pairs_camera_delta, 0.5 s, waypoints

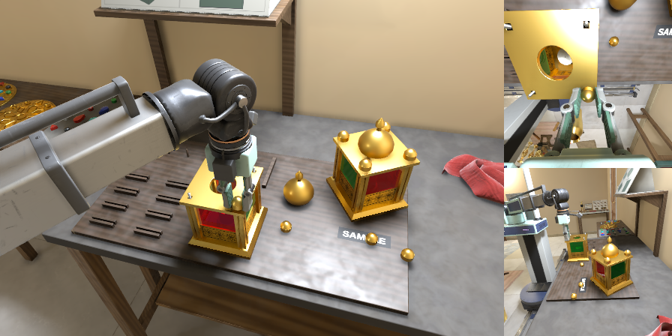R -26 58 662, 6 74 67, 96 15 -24, 24. Camera 659, -6 -74 -67

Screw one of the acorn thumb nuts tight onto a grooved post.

position x=+0 y=+0 z=+0 rotation rx=+4.2 ry=+53.3 rz=+48.3 grip=-6
